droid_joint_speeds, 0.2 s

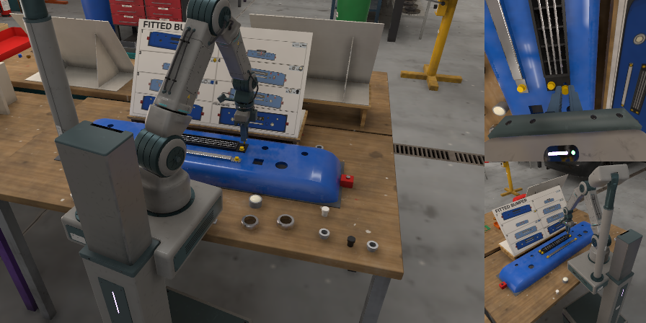R joints 12 32 7 116 -7 32 -99, 511 -48 109, 1 0 -100, 99 16 1, 12. Torso joints 577. Base. Camera -660 -559 890, 75 33 -57, 41 -91 0

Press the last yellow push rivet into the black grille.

[-0.01, 0.07, 0.00, -0.05, -0.03, 0.04, -0.01, 1.00, 0.000, 0.000, 0.000, 0.00]
